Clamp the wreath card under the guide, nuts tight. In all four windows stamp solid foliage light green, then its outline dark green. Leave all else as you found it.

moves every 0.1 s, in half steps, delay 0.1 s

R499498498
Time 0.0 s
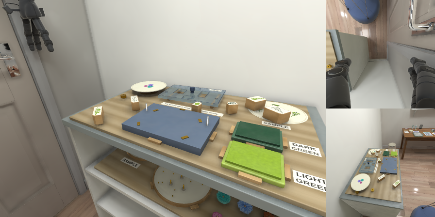C525 R361509451500600500421500561152t500408677i515590678m485590678e433399371

R506500498
R517504496500498500500
R538512497500492500500
R563518495500488500500
R584524494500486500500
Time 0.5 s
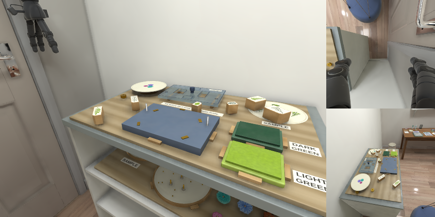C525 R367511450500600500418500558152t500408677i515590678m485590678e436399370

R597528492500484500500e565508475
R603530494500482500500e563506472
R604530493500482500500
R602530492502484499500
R603530494502484499500
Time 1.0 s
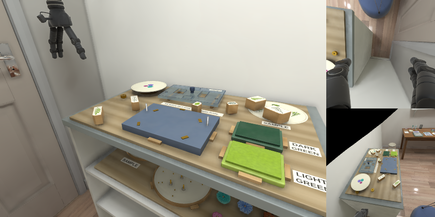C525 R393519448500600500411500545152t500408677i515590678m485590678e452401363

R601532495500482500500e550512475
R600532493499482498500
R600530493501482497500
R600530493502482499500
R603530494500484500500e543514475
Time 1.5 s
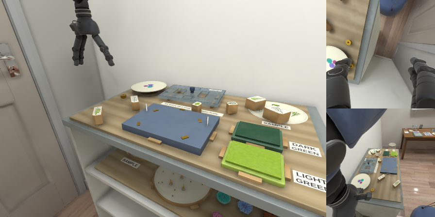C525 R420528447500600500404500530152t500408677i515590678m485590678e466404355

R603530494499484498500
R601530495501482497500
R599530496502482499500
R601530495500484500500e533520481
R603530494500484500500e528518484
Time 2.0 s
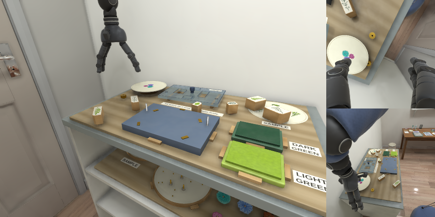C525 R447537445499600500401499514152t500408677i515590678m485590678e477407348

R598528494501484497500e531524485
R594528495501484497500e544544484
R582526495502486499500e539544487
R571522495502488499500e530536491
R548512498501490497500e523534495
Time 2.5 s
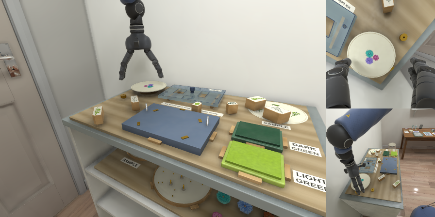C525 R472545443499600500400499500152t500408677i515590678m485590678e487414342

R529506498e521534499
R512502500e513526501
R503498498
R497498499500498500500
hold
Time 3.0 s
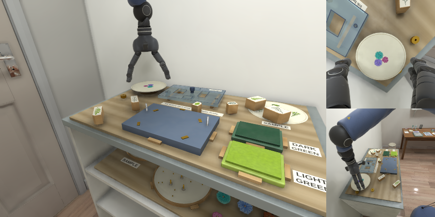C525 R478546443500600500400500497152t500408677i515590678m485590678e491420341

hold
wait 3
R494494499
hold
hold
hold
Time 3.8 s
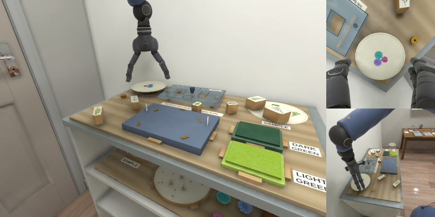C525 R478546443500600500400500496152t500408677i515590678m485590678e491419340

hold
Rt500495497i500506497m500506497
Rt500485491i500515492m500515492
Rt500477484i500523486m500523486
Rt500477483i500523485m500523485
Rt500485487
Rt500494494i500508494m500508494
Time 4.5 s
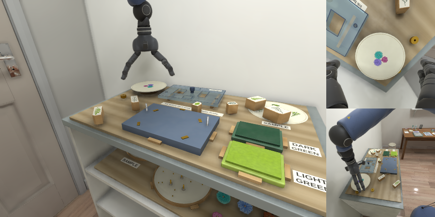C525 R478546443500600500400500496152t500384660i515614664m485614664e491419341

Ri500503497m500503497
hold
R497498499t500506505i500494502m500494502
R497506499t500513511i500487508m500487508
R497514499i500487509m500487509
R497522499t500512510i500488509m500488509
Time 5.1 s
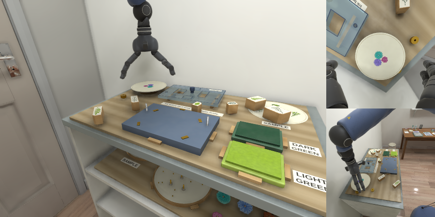C525 R478547443500600500400500496152t500386661i515612663m485612663e491420341

R497524499500498500500t500503502i500497502m500497502
R496524498t500514507i500488506m500488506
R496524498t500506503i500496502m500496502
R497524499t500514507i500489505m500489505
R497524499500498500500t500496499i500502500m500502500
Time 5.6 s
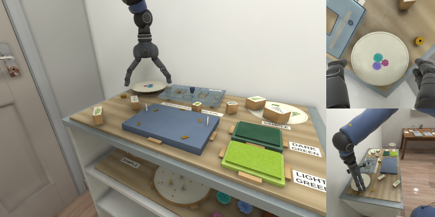C525 R478553443500600500400500495152t500403672i515598673m485598673e492424342

R497520499t500501500i500498501m500498501
R497514499t500509504i500492504m500492504
R497506499t500496498i500503499m500503499
Rt500493497
Rt500489495m500508497
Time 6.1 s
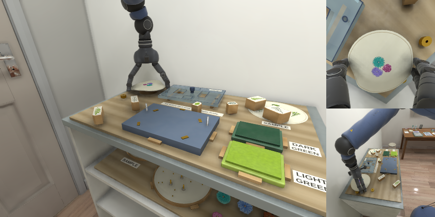C525 R478559443499600500400499494152t500407675i515593676m485594675e493427343

Rt500495497m500503498
Rt500499499
Rt500501500m500499500
Rt500503502i500498501m500498501
R497494499t500506504i500496502m500497502
R497492499t500504503i500495503m500496503
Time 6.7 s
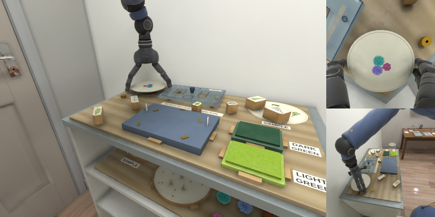C525 R478559443499600500400499494152t500399671i515600673m485600673e493427343

R497490499t500501500i500499500m500499500
R497492499t500504502i500496502m500496502
R497492499t500501500i500499500m500499500
R497492499t500505502i500496502m500496502
R497490499t500508503i500493503m500493503
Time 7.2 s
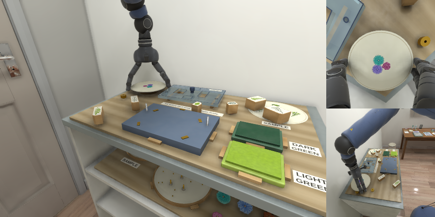C525 R478557443499600500400499494152t500404674i515595675m485595675e493427343

R499488498t500511505i500491504m500491504
R499480498t500509504e492488503
R497466499e491482501
R497442499t500506502i500494502m500495502
R498428494t500506503i500494503m500494503
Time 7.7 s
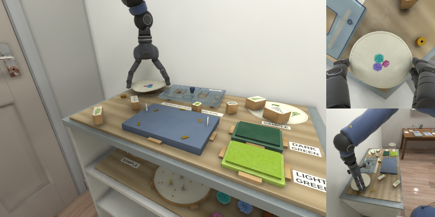C525 R478553443499600500400499494152t500408676i515592677m485592677e492423342

R504428476499504498500t500503501i500496501
R509442454499508498500i500498501m500497501
R516464428500512500500t500501500e536478437
R522486408500516500500t500499500i500501500m500499500e548488422
R525496398498520501500e552496414
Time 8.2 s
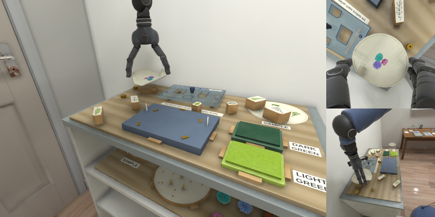C525 R480538434500600500400500499152t500412678i515586679m485587679e496414331

R526498396498520501500t500499500e551502413
R524496397498518501500m500500499e549502409
R523496395498518501500i500501500e544504410
R523496395497520499500t500501500i500501499e542506409
R526496396497520499500m500500501e538508407
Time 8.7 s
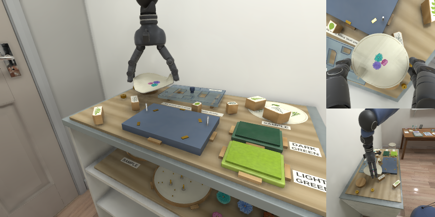C525 R487538407500600501401500516152t500410677i515587679m485588678e508413306

R524498397498518501500m500499501e534510405
R524498397498518501500e532512401
R526496396497520499500e530512398
R524496397497520499500e525514401
R523498402499518498500e520516402
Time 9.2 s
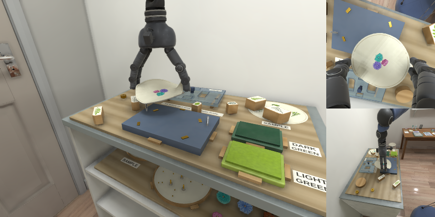C525 R494538379500600501406500533152t500410677i515588678m485589678e517414279

R520500413500516500500e516518409
R517508430498512501500
R510514453497508499500
R503518475497504499500
R499514491
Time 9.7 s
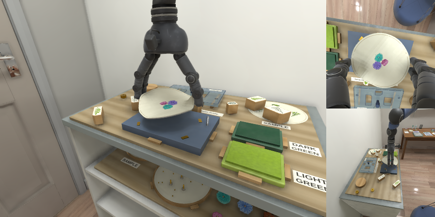C525 R499540359500600501411500545152t500410677i515588678m485589678e520419258

hold
R497500499
hold
hold
hold
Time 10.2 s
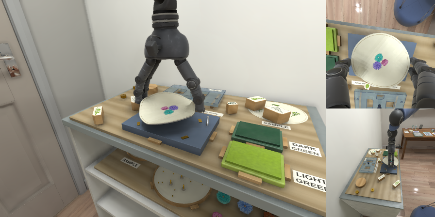C525 R499542357500600500411500546152t500410677i515588678m485589678e521420258

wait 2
R498506501
R498516501
R498530501
R500538500
R499538498
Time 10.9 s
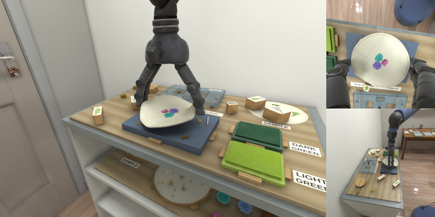C525 R499546358500600500411500546152t500410677i515588678m485589678e521422259

R497530499
R497520499
R497514499t500501500
Rm500499501e507518496
Rm500498501
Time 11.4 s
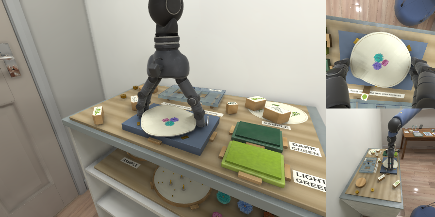C525 R500554358500600500411500546152t500408676i515590677m485590677e523426261

hold
hold
Rt500502501m500498501
Rt500501500i500499500m500499500
Rt500499500i500501500m500501500
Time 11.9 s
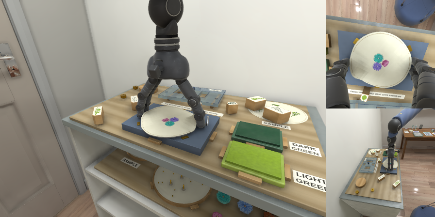C525 R500554358500600500411500546152t500407675i515591677m485591677e523427261

Rt500498500i500502500m500502499
Rt500497499i500504499m500504498
Rt500496498i500504498m500505497
Rt500492495i500509495m500508495
Rt500494496i500506496m500505497
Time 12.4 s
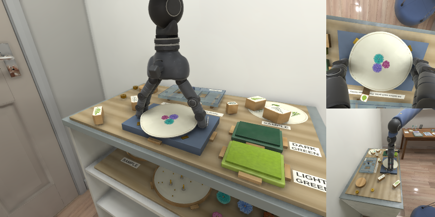C525 R500554358500600500411500546152t500403674i515595676m485595675e523428260

Rt500497498
hold
hold
Ri500499500
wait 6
R497500499
R497504499
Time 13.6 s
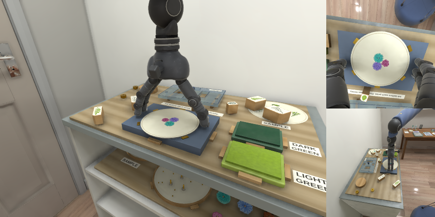C525 R500554358500600500411500546152t500398671i515599672m485600672e523427260

R499508498
R500506500
R498504501
R497504499
R497504499i500503499
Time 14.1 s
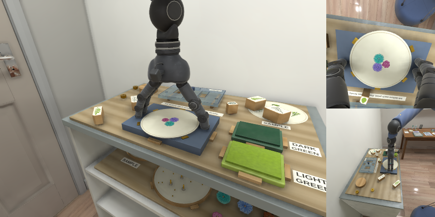C525 R500556358500600500411500546152t500398671i515599672m485600672e524429261

R497496499t500503502i500501500m500498501
Rt500506503i500498501m500496502
Rt500508504i500495502m500494503
hold
hold
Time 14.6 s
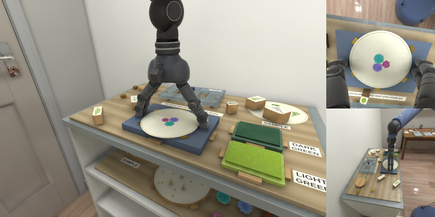C525 R500556358500600500411500546152t500401672i515599672m485598673e524429261

hold
Rt500501500i500501500m500499500
R491500501t500499500i500502500
R488500503t500499499i500502499m500501499
R484498505t500499500
R484498505
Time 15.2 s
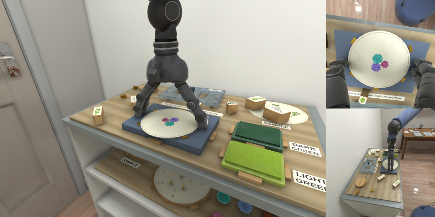C525 R499556358500600500411500546152t500401672i515599673m485597674e524429262

R484498505i500501500m500501500
R489498505t500500499m500501500
Rt500502501m500500501
Rt500502501
Rt500503502m500498501
Rm500499500
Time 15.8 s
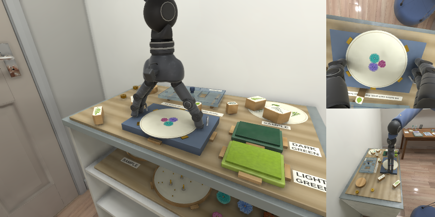C525 R497556359500600500411500546152t500399672i515600672m485599674e524428263

R499498498t500501500m500500499
R501498497
R504496495t500502501m500499501
R505496497
R503496498t500503502i500497502m500498502
Ri500497501m500498501
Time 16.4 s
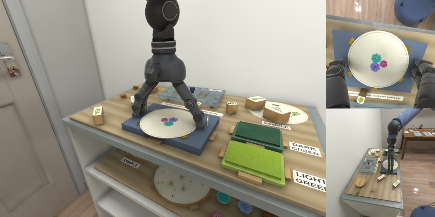C525 R498556359500600500411500546152t500401672i515600672m485598674e524429262

Rt500501500i500498501m500499500
Rt500499499m500500499
Ri500501500m500501499
Rt500498499m500502499
Ri500501499
R497492499t500504502i500499500m500497502
R497480499t500508505i500495502m500493504
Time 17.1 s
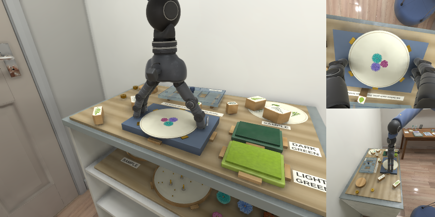C525 R498556359500600500411500546152t500401672i515598673m485598673e524429262

R498464501t500501501i500499501m500500501
R499448503t500506502i500492504m500494503e492474491
R499458503t500509501i500492503m500489502e494480494
Rt500509502i500491503
R498498501t500505501i500490502m500489501
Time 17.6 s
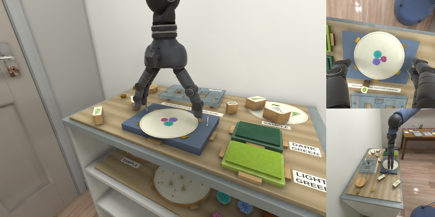C525 R498547359500600500411500546151t500413676i515589677m485585678e522424260

R497498499t500507500i500486501m500488500
R497496499t500510500i500487500m500488500
Ri500489500m500488500
Rt500507500i500489500m500488500
Rt500506500i500488500m500488500
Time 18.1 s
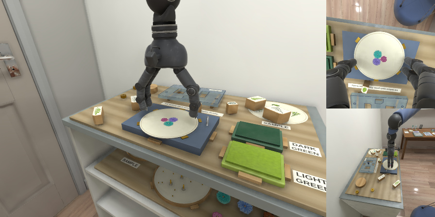C525 R498548359500600500411500546124t500424677i515572678m485569678e522424260

Rt500507500i500489500m500488500
Rt500508500i500489500m500488500
Rt500509500i500488500m500488500
Rt500509500i500488500m500488500
Rt500509500i500488500m500488500
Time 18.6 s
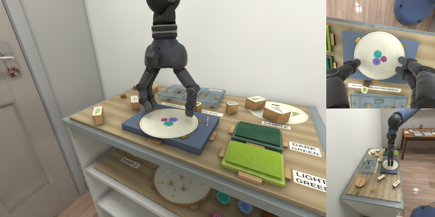C525 R498548359500600500411500546094t500436677i515554678m485551678e522424260

Rt500510500i500488500m500488500
Rt500510500i500488500m500488500
Rt500509500i500488500m500488500
Rt500511500i500488500m500488500
Rt500512500i500487500m500495500
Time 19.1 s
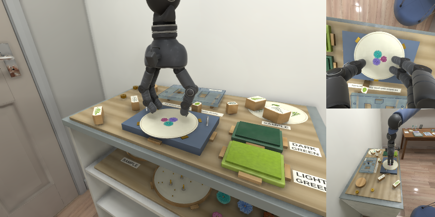C525 R498548359500600500411500546062t500450677i515536678m485533678e522424260

Rt500512500i500494500m500495500
Rt500512500i500495500m500496500
Rt500513500
Rt500503499i500496499
Rt500502500i500499500
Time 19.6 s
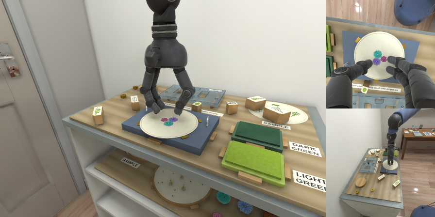C525 R498548359500600500411500546035t500469677i515526678m485526678e522424260

R500496504t500503499i500498499m500499499
R504496514t500509498i500496499m500496499
R514496534t500504500i500501500m500501500
R525494553t500502500i500499500m500499500
R535492573500502500500t500499501i500502501m500502501e494498561
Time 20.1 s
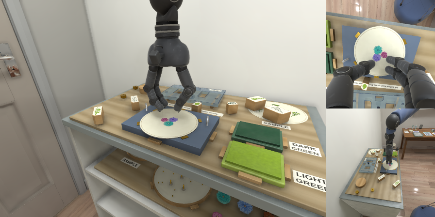C525 R501547364500600500411500546027t500474676i515524677m485524678e522424263

R539492584e490494570
R543490589e487496577
R543490589502502499500e486498575
R544490591
R544490591
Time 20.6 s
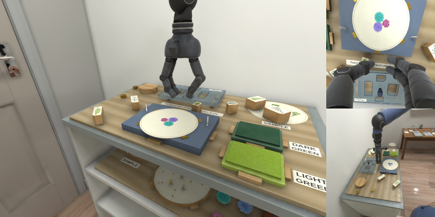C525 R513546386499600499412499547029t500473676i515525678m485525678e519422282

R543490589501502497500
R539492584e478508581
R534492571e478506569
R528492558e482508557
R519494540e488512541
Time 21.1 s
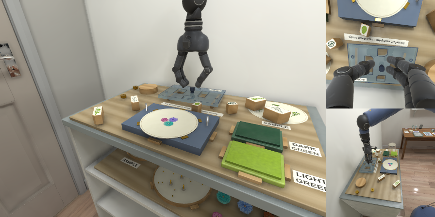C525 R524544407499600499412500548029t500473676i515525678m485525678e514423303

R510494527e491508527
R504496514
R500494504502502499500
hold
hold
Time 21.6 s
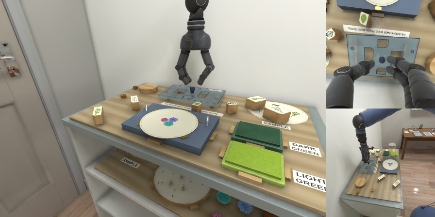C525 R526544412500600500413500549029t500473676i515525678m485525678e512424309

hold
R496506500
R496516500
R497526499
R497532499
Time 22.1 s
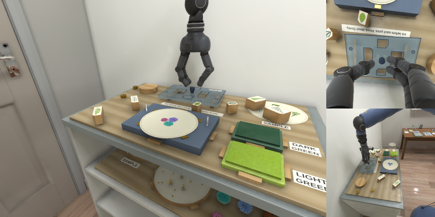C525 R526546413500600500413500549029t500473676i515525678m485525678e512425309

R497528499
R497516499
hold
hold
R497498499
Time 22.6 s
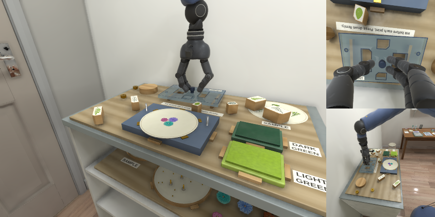C525 R526552413500600500413500549029t500473676i515525678m485525678e513429310

hold
hold
R497496499
Rt500505500i500495500m500494500
hold
Rt500505500i500494500m500494500
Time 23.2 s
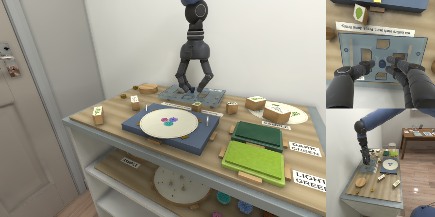C525 R526552413500600500413500549025t500475677i515523678m485523678e513429310

Rt500505500i500494500m500494500
Rt500505500i500494500m500494500
Rt500505500i500494500m500494500
Rt500505500i500499499m500494499
Rt500500501m500494499
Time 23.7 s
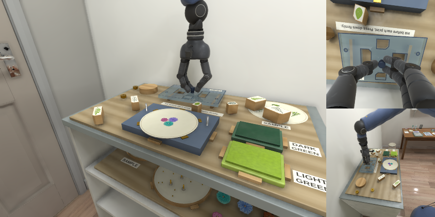C525 R526552413500600500413500549010t500483677i515516679m485514679e513429310

Rt500506498i500494498m500495498
Rt500512494i500488496m500491496
R497490499t500514493i500488496m500491496
R497476499i500488496m500491496
R495454496500494500500t500514494m500491496
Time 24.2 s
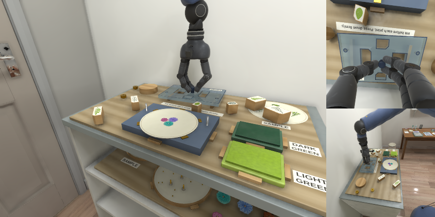C525 R526551413500600500413500549006t500484676i515515678m485512678e513429309

R492434488500482500500t500515494i500486495m500489496e491460489
R485432476500462500500t500517493i500484494m500488495
R479452464500442500500t500518492
R475480454500428500500i500484493m500488495e508486461
R475492454501424502500e516504459
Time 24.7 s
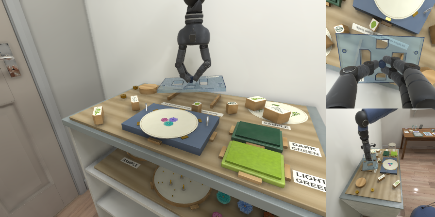C525 R523539407500600500402500518005t500485676i515515678m485511677e512419304

R475494454499424503500
R474492455498424501500
R473492453500424500500e511498465
R473492453500424500500e517514460
R474494452499424503500e512506464
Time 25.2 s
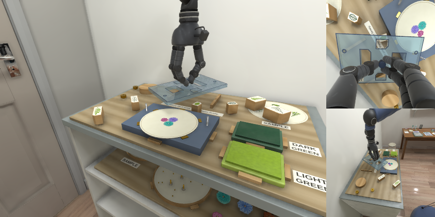C525 R516538393500600500416500445005t500485676i515514678m485511677e516417289

R475496454499424503500e502490470
R475492454498424501500
R473492453498424501500
R473492453498424501500e513512465
R474494452498424501500e515518464
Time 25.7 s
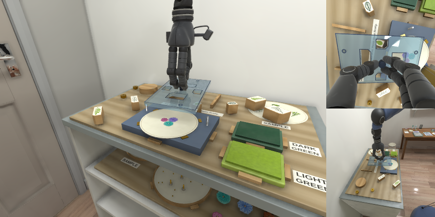C525 R510538381499600499471498404005t500485676i515514678m485511677e517415280

R475496454498424501500e507504467
R474494455498424501500e499488469
R473492453498424501500e498484471
R473492453498422501500e498486471
R474492455500424500500e497488469
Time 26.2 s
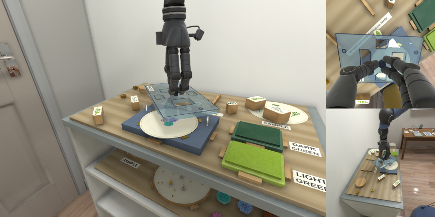C525 R504538369500600497539497408005t500485676i515514678m485511677e517412271

R474494452498424501500e507510462
R476496456498428501500e516528461
R478504462498436501500
R483512473499456498500
R489514486499478498500
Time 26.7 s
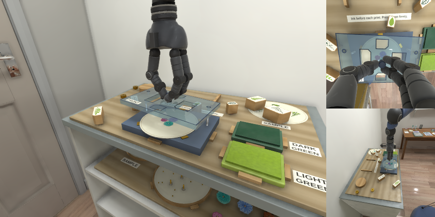C525 R499539359502600497582497443005t500485676i515514678m485511677e519414263

R495512496
R497504499
hold
R497494499500500500500
hold
hold
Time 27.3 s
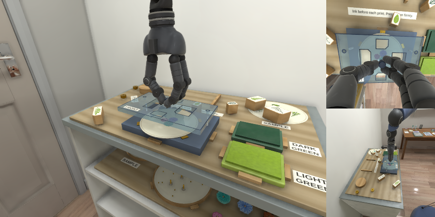C525 R498541358503600497585496447005t500485676i515514678m485511677e519416263

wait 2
R497498499501500497500
R496498498501502494500
R496498498503502493500
R496496498501502494500
R496496498501502497500
